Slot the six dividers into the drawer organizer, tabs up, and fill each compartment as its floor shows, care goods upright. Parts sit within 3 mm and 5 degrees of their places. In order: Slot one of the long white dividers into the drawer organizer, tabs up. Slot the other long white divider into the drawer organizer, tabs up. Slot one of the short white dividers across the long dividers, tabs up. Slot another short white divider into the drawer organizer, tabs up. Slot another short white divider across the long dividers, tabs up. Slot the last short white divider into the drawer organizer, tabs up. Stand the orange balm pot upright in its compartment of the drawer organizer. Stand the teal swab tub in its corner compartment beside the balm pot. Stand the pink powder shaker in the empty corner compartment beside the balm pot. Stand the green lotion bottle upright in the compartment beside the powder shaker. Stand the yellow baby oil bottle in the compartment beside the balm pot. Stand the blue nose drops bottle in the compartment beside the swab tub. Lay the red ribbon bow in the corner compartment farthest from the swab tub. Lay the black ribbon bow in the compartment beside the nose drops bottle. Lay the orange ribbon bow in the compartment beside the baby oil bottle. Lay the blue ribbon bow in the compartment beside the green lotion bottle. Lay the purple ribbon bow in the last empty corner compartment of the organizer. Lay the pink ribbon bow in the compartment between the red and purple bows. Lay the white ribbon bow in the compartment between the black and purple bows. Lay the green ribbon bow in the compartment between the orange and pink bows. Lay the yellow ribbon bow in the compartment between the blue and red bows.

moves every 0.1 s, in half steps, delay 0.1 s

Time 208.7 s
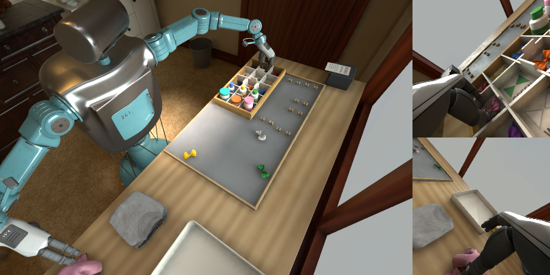C554 R396642271500600500590500456096t515488623i521606624m504606625e329645301 L574678498500600500419500558012t515472625i515433625m507456567e486620516

L483446415500480500500m499500502
Re500498500 L479466392500474500500e489506507
L475480378500470500500m500500502
L475484376500468500500m500500502
L473488377498468501500m500500502
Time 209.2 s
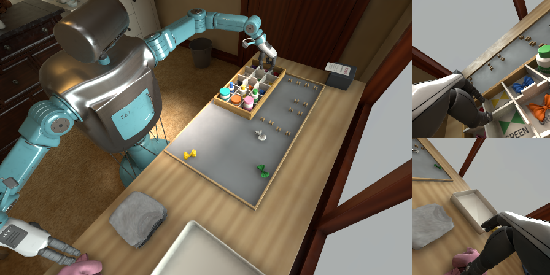C554 R396642271500600500590500456096t515488623i521606624m504606625e329645301 L569667473500600501408500540013t515473625i515433625m506456570e485619517

L475490376498470501500m500500502
L475490376498470501500m500500502
L474490374500470500500m500500502
L474490374500468500500m500500502e566470424
L475490376498468501500e565464412
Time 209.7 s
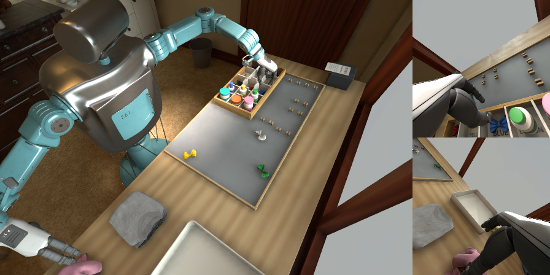C554 R396642271500600500590500456096t515488623i521606624m504606625e329645301 L562665440500600501401500514013t515473625i515433625m506457573e499614503

L475490376498468501500
L475492376500470500500
L475496376500470500500
L475504378500470500500e537484368
L476516382498472501500e524490367
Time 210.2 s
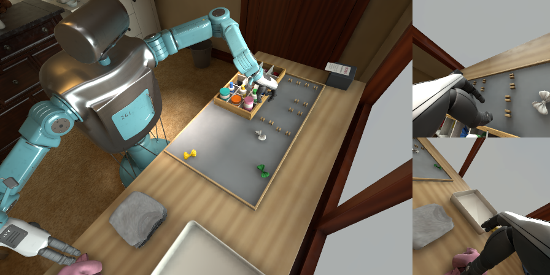C554 R396642271500600500590500456096t515488623i521606624m504606625e329645301 L556663408500600500401500486013t515473625i515433625m506457574e513607472

L478526396500476500500
L484534432500484500500
L493534465499492498500
L499522488
L499510496
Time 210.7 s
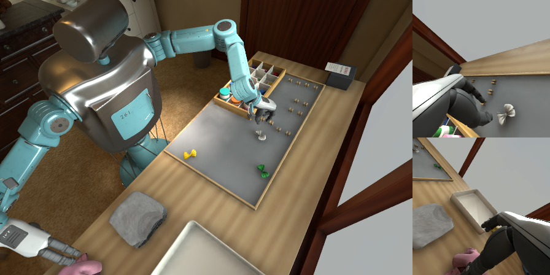C554 R396642271500600500590500456096t515488623i521606624m504606625e329645301 L552670389500600500404500471013t515473625i515433625m506457574e515610453

hold
hold
hold
L499514498
L500530494500502500500
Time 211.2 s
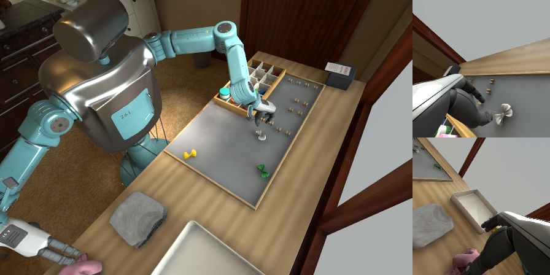C554 R396642271500600500590500456096t515488623i521606624m504606625e329645301 L551672388500600500404500471013t515473625i515433625m506457574e515610452

L499550490501504502500
L499562490500504500500
L500560492500504500500e501524487
L501548496e499516490
L499534498
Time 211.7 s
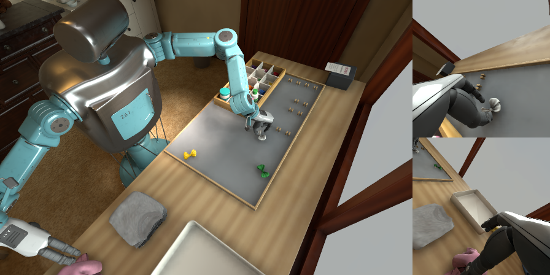C554 R397642271500600500590500456096t515488623i521606624m504606625e329645301 L551685386500600500404500474013t515473625i515433625m506457574e515616449

L500524500
L500516500
hold
hold
hold
Lt500494500i500505500
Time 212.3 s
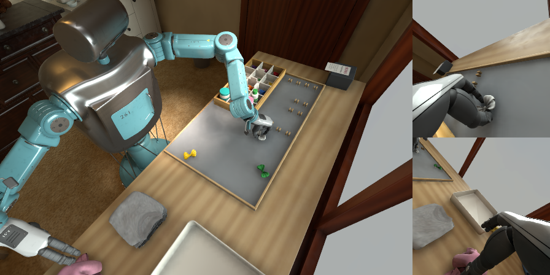C554 R396642271500600500590500456096t515488623i521606624m504606625e329645301 L551689386500600500403500474013t515473625i515433625m506457574e515618449

hold
Lt500494500i500505500
Lt500495500i500505500
Lt500495500i500505500
Lt500495500i501505500
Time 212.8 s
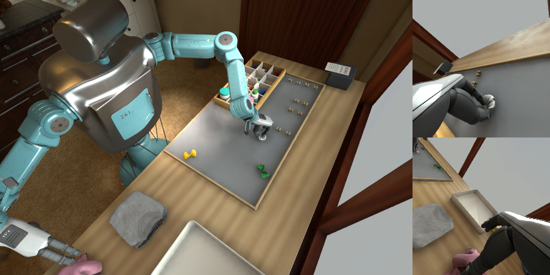C554 R396642271500600500590500456096t515488623i521606624m504606625e329645301 L551689386500600500404500474002t515465625i516440626m506457574e515618449

Lt500495500i501506500
Lt500497499i500504499
Lt501493497i501507497m500500498
Lt501490496i502509496m500500497
L500490500m500500497
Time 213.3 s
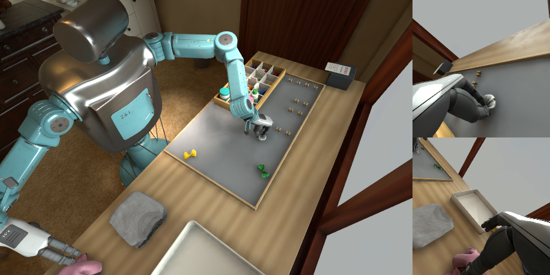C554 R396642271500600500590500456096t515488623i521606624m504606625e329645301 L551689386500600500404500474000t515463624i516443625m506456573e515618449

L500472500t500492498i501508498m500500497
L501446502t500495499i500505499m500500497
L499418504m500500497
L499410527500506500500m500500497e499452544
L498424563500516500500
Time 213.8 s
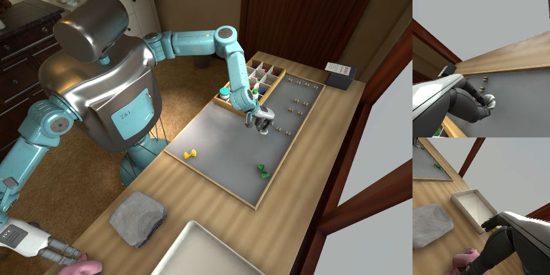C554 R396642271500600500590500456096t515488623i521606624m504606625e329645301 L551673388500600500403500475000t515463625i516443626m507456568e515611454

L498448594500524500500
L498466606501526502500t501493498i501506498m500500499
L497476611501526502500t501492498i501507498m500499498
L495484613500528500500t501491497i501508497
L496490615500528500500t501490497i501509497m500500497
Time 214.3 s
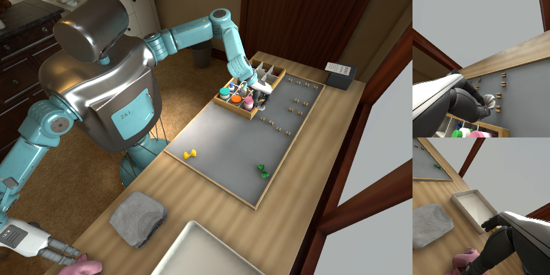C554 R396642271500600500590500456096t515488623i521606624m504606625e329645301 L551664415500600500400500499000t515463625i516443626m507455566e508609487

L496492615500528500500i502510496m500500498
L498492615501528502500t501489496i502511496m500500498
L498492615501528502500
L498492616500528500500
L496494617502528499500e411538570
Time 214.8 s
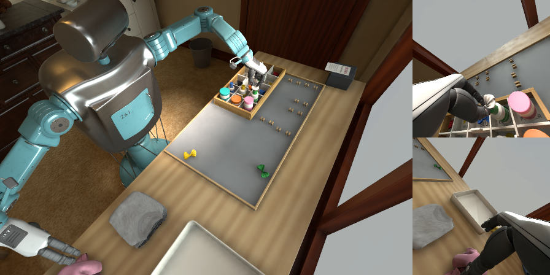C554 R396642271500600500590500456096t515488623i521606624m504606625e329645301 L550662446500600499403500524000t515463624i516443625m507455563e488617515

L496496615502528499500e415542554
L495498613501528502500e423540544
L498502615500528500500e430532533
L498512615502528499500e438528525
L498528606502528499500e451522517
